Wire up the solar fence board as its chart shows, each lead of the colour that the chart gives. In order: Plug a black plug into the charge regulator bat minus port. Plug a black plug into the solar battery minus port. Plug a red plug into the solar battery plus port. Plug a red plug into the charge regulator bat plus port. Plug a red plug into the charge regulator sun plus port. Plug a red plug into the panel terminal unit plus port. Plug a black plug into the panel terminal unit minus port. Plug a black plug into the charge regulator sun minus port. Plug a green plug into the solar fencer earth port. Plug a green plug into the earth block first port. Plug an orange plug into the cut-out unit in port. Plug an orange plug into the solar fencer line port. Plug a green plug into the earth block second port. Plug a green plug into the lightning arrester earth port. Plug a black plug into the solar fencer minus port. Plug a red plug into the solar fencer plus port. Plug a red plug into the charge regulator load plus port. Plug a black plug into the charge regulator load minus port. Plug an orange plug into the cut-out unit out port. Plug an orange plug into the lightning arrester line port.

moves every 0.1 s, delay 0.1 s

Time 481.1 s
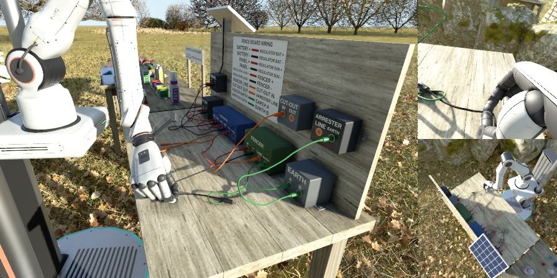C524 R476621405543590501503499400000t525556654i527570655m509564588r485561579l468559572e431463438

hold
R493500497
R493500497501498500500
hold
hold
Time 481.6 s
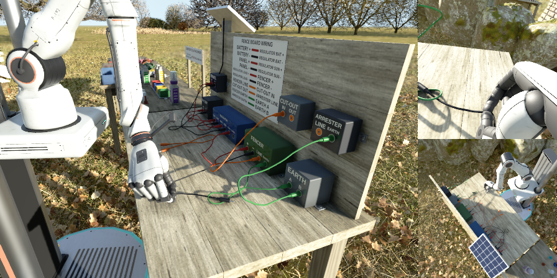C524 R474621405542591500501499400000t526555653i527570655m509564588r485561579l468559572e431462439

hold
R500499501
R505499506
R508499508
R510499509
R507499506
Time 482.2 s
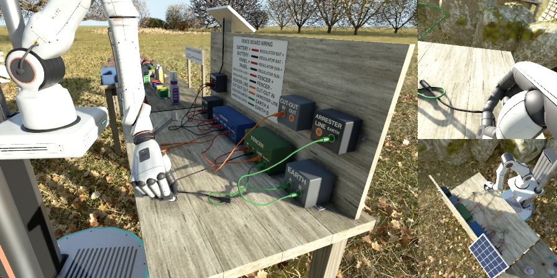C524 R476621407542591500502499400000t525556653i527570655m509564589r485561579l468559572e431463441

hold
Rt503523488i505480486
R500500500t502519491i504483489m500500499r500501498l501501499
Rt502515493i503487492m500501497r500501497l500501498
R501497501t501512495i502490494m500501498r500501498l500501499
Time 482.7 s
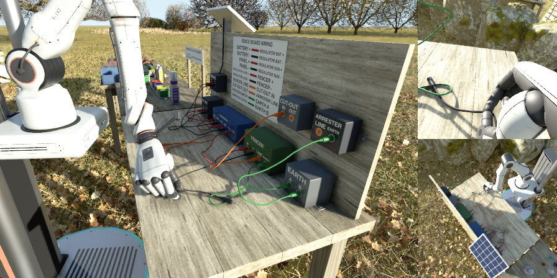C524 R478621409542591501503500400000t525556654i527570656m509564588r485561579l468560572e431463442

R502494502500502500500m499500500
R503489504500505500500m500499502r500500501l501499501
R505485507500508500500
R507481510500509500500t501513494i501488492l501499501
R508479512500511500500t501516492i501486490m500500501l501500501
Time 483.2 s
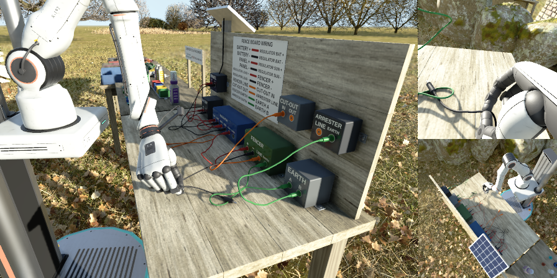C524 R480617411542591498496500400000t526556654i529571656m509564588r486562578l468560571e428460445

R506478513500511500500t502518491i503483489
R504478515500511500500t503520489i504481487
R500478519500512500500t503523487i505479485
R496479522500513500500t503525486i505477484
R490483524501512500500
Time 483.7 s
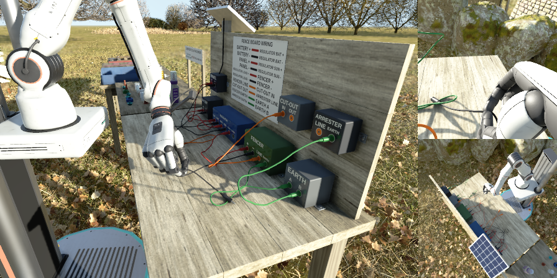C524 R482605418541590489475500403000t525556654i527571656m509564589r486562579l468560572e419454452

R484487523501511501500
R480491522500509501500i505477483
R479495520500507500500
R481498515500506500500
R486500510501504501500
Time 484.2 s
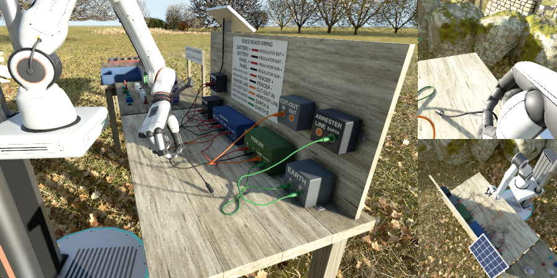C524 R474598431539590481457500410000t525557654i527571656m509564589r486562579l468560572e413451459

R492501504
R497500500
R499500499500500500500t503521488i504480486m500500499
Rt502517491i503484489m500501498r499501498l500501499
Rt501513494i502488492
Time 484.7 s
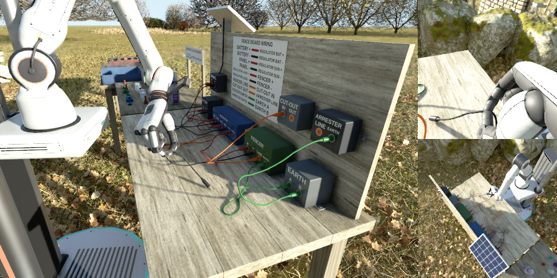C524 R470599434537591480453500412000t525557654i527571656m509564589r486562579l468560572e412451460

Rt501511495i502489493r500500499
Rm500499501l501499501
Rr500499501
hold
Rm500500501
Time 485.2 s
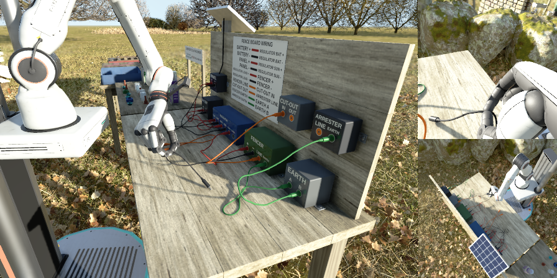C524 R470599434537591480453500412000t525556654i527572656m509564588r486561578l468560571e412451460

hold
R501495498500501500500
R504489496
R509482493500502500500
R513475490500504500500
R516474488500504500500t502513494i503487492
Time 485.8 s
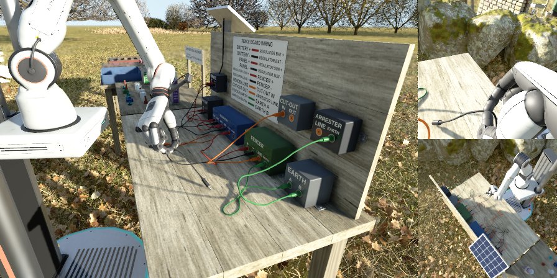C524 R472594432537591480452500412000t525556654i527572656m509564588r486561579l468560572e410450458

R516476486500504500500t502515492i503485490
R515481485500504500500t503518491i504483489
R516484485t502517491
R515487485499502499500t502518491
R513489486499503499500t502513494i503487492m500500499r500501499
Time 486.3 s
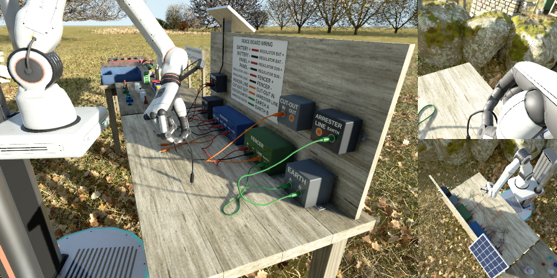C524 R481582425535591478446500416000t525556654i527572656m509564588r486561579l468560572e407447453

R513490486t501511495i502489493
R512492485499502500500m499500500
R511494485m500500501r500500501
R512495486
R509499487i495491494
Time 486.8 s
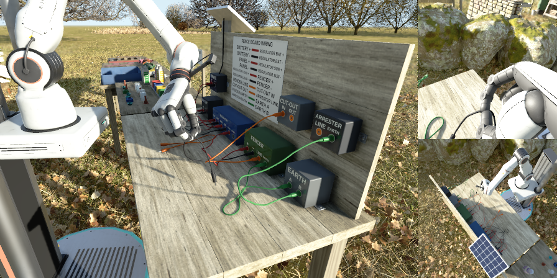C524 R488578417534591476443500418000t526556654i534570656m509564588r486562579l468560572e409448450

R507504489
R501510494t501513494i497488493
R495515502500500499500t503511495i502488493
R489519509t503512494i502487492
R487521512t503511495i502488493
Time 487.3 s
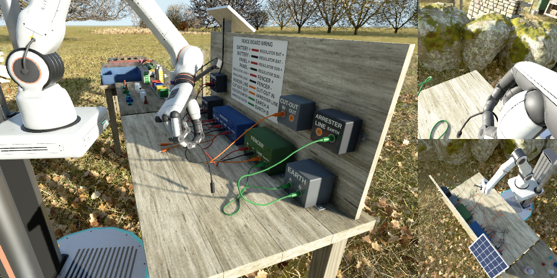C524 R490582413534591476443500418000t523557654i527572657m509564589r486562579l468560572e413450449

R486524513
R485526515
R484526515i496490493
R483526516t501513494i496489493
R483527516t501515492i496487491
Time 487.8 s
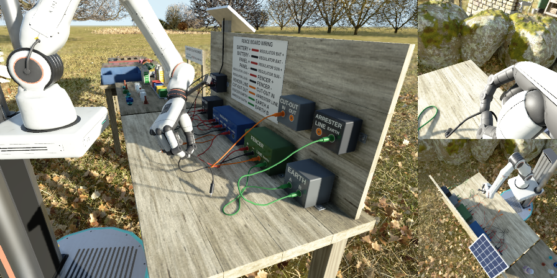C524 R483595420535590475443500418000t525557654i534570657m509564589r486562579l468560572e419454454

R484526515t502513494i498488492r500500499
R483527515t504515493i503485490
R482528515t505517491i504483488
R483526514t505520489i504480486
R485523513t505522487i504478484
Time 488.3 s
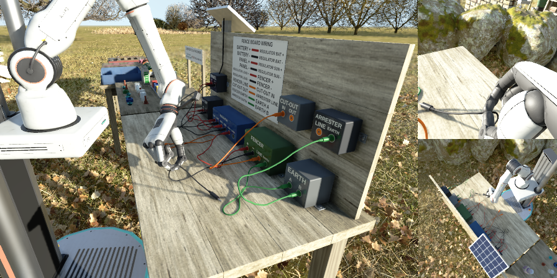C524 R474611429535590475443499418000t522557654i527572657m509564589r486562579l468560572e426461462

R487520511t505520490i504481487
R489518509t505519490
R492514507t504515493i503485490m500500499
R494510504t504512494i503487492
R496505502t503511495i502488493
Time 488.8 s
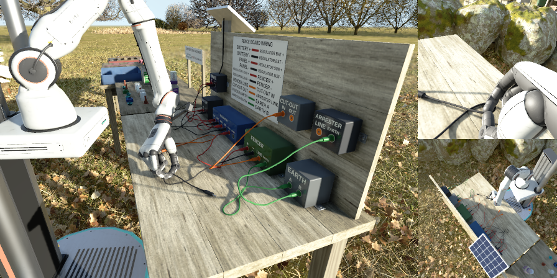C524 R468622435535590475443499418000t522557654i527571656m509564588r486562579l468560572e431468469

Rt504511495m500500501
hold
hold
hold
Rt502509495i499491493m500500501r500499501l501499501
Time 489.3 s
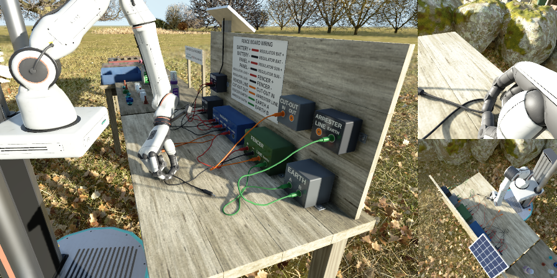C524 R467623436535591475443500418000t523557654i530571657m509564589r486562579l468560572e432468470

Rt501498499i498502497m500498506r499500504l501499502
Rt501484501i497518500m499497511r499499508l501497507
Rt502478504i497526501m499499509r500497508l501497511
Rt501478504i496526501m500500505r500498506
Rt500490502i498513500m500500507r500499503
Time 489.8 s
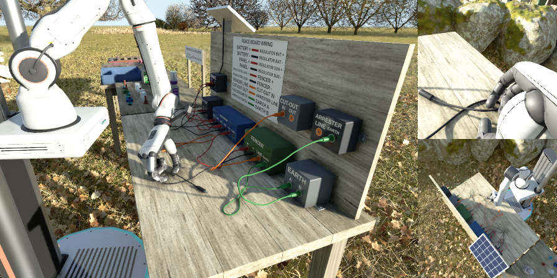C524 R467623436535591476443500418016t524540656i525592657m509562599r486559588l469556581e432468470

Rt500498498i499503500m500500506r500500503l501500502
Rr500500503
Rl501500501
Ri500499500r500499502
hold
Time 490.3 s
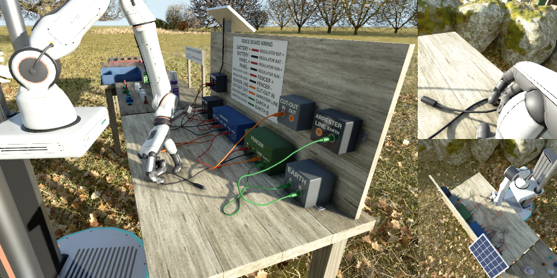C524 R467623436535591476443500418025t524534654i523599656m509562605r486559592l470556584e432468470

Rr500499502
hold
hold
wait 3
R500497500
R500493499
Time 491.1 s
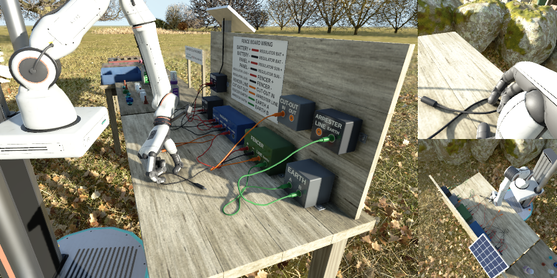C524 R467623436535591476443500418025t524534654i524598656m509562605r486557594l470556585e432468470

R501488498
R505482495
R511475491
R512477490
R507488494
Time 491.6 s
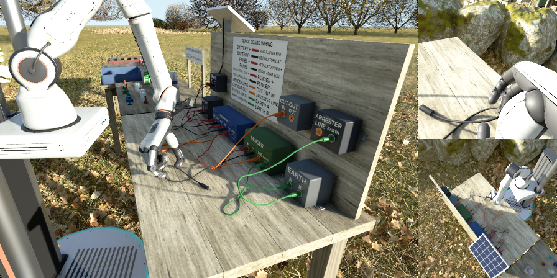C524 R470615434535591476443500418025t524534654i524598656m509562605r486557594l470556585e427463466

hold
R499500500
hold
R501498498t500505500i500496500
R506496495500501500500t500511500i501490500
